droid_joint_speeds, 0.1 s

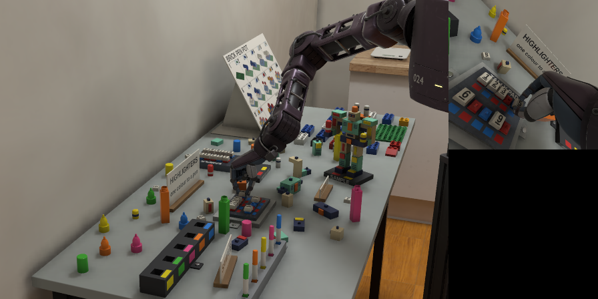R joints 26 69 -71 112 11 -70 112, 374 -349 821, 0 -1 -100, 71 -71 1, 5, tips 13 27 105, 13 51 106, 6 38 53, -8 36 47, -18 35 43. Torso joints 751. Base. Camera 1092 1074 1519, -40 -85 -35, -91 42 1

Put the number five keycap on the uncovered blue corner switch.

[0.00, 0.00, 0.00, 0.00, 0.00, 0.00, 0.00, 0.90, 0.001, -0.029, 0.001, -0.001, 0.029, 0.002, 0.000, 0.000, 0.000, 0.000, 0.000, 0.000, 0.000, 0.000, 0.000, 0.000, 0.000, 0.000, 0.00]
